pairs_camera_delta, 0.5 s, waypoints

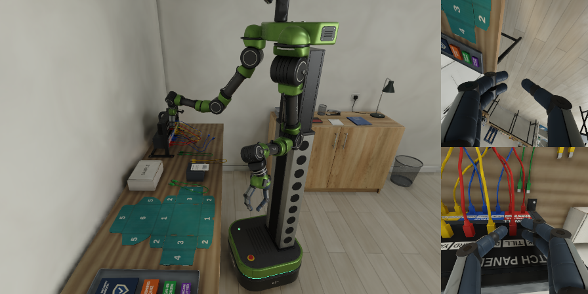R -366 -165 1845, -8 92 39, 9 40 -91, 23, tips 0 -20 145, 12 19 147, -12 19 146. L 146 259 1043, -24 97 4, 93 21 29, 22, tips 0 20 146, 12 -19 147, -12 -19 147. Base. Camera 1706, -1 -89 -46

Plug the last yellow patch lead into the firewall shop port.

R: position x=+84 y=+91 z=-153 rotation rx=-0.9 ry=-1.2 rz=-0.4 thumb thumb_x=+0 thumb_y=+0 thumb_z=+0 index index_x=+0 index_y=+0 index_z=+0 middle middle_x=+0 middle_y=+0 middle_z=+0 | L: position x=+0 y=+0 z=+0 grip=-1 thumb thumb_x=+0 thumb_y=+0 thumb_z=+0 index index_x=+0 index_y=+0 index_z=+0 middle middle_x=+0 middle_y=+0 middle_z=+0 | base forward=+0 left=+0 turn_left=+0.0
